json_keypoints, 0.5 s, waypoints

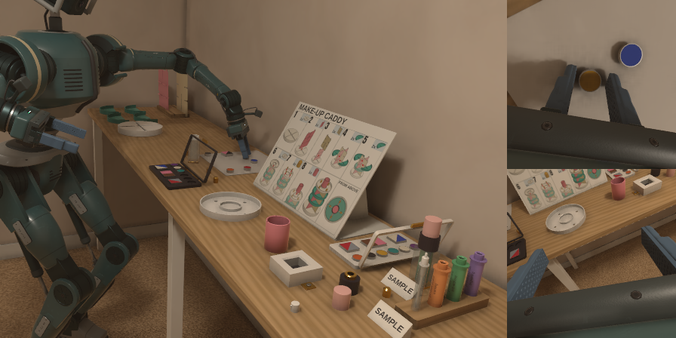R 385 -404 225, 83 44 -35, 47 -88 -1, 110. L 554 359 24, 34 4 -94, 11 -99 -1, 36. Base. Camera 1028 -1266 509, -25 92 -31, 96 28 7
{"right": {"points": [286.0, -457.5, 266.4, 354.7, -346.9, 225.4, 415.8, -461.6, 224.2]}, "left": {"points": [513.4, 353.5, 136.4, 557.1, 331.0, 23.5, 551.1, 386.4, 23.9]}, "base": [0.0, 0.0, 0.000]}

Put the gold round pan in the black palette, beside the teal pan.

{"left": {"points": [513.6, 353.2, 143.0, 556.5, 338.1, 30.0, 552.1, 378.7, 30.3]}, "base": [0.0, 0.3, 0.000]}
